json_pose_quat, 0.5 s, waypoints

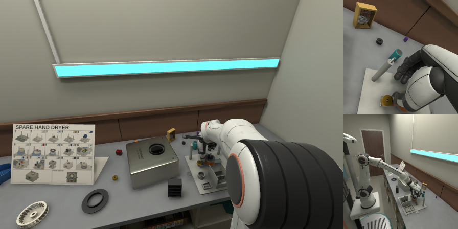R 595 -185 57, 0 -1 -100, 90 -43 0, 30, tips 18 40 176, 34 92 178, 9 92 178, -14 57 94, -31 56 85. Base. Camera 30 133 649, 86 -21 -47, -24 -97 0
{"arm": {"position": [0.595, -0.185, 0.057], "rotation": [0.002, 0.845, 0.535, -0.003], "gripper": 0.030, "thumb": [0.018, 0.040, 0.176], "index": [0.034, 0.092, 0.178], "middle": [0.009, 0.092, 0.178], "ring": [-0.014, 0.057, 0.094], "little": [-0.031, 0.056, 0.085]}, "base": [0.000, 0.000, 0.000]}

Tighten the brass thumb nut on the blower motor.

{"arm": {"position": [0.572, -0.162, 0.064], "rotation": [0.001, 0.844, 0.536, -0.004], "gripper": 0.031, "thumb": [0.022, 0.040, 0.177], "index": [0.034, 0.091, 0.178], "ring": [-0.014, 0.057, 0.093], "little": [-0.030, 0.056, 0.085]}}
